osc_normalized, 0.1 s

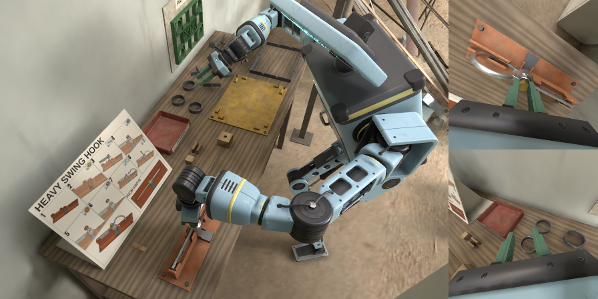R 551 -326 160, 80 14 -58, 18 -98 0, 35. L 627 285 99, 0 0 -100, 22 98 0, 18. Base. Camera 604 755 1001, -9 -63 -77, -99 14 1

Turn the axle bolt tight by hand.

[0.000, 0.000, 0.000, 0.000, 0.000, 0.000, 0.37, 0.000, 0.000, 0.000, 0.000, 0.000, 0.000, 0.40, 0.000, 0.000, 0.000]
